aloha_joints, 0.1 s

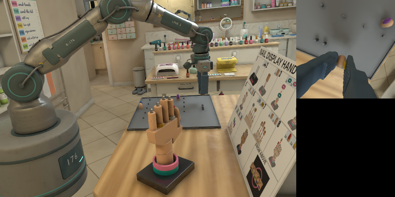R joints -34 53 63 0 63 18, 614 401 943, 0 1 -100, -28 96 0, 17. Torso joints 190. Camera 688 -659 1291, -29 90 -33, 96 27 -10
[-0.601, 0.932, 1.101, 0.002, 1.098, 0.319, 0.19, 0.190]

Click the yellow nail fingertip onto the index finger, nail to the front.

[-0.539, 0.818, 1.251, 0.007, 1.073, 0.176, 0.00, 0.190]
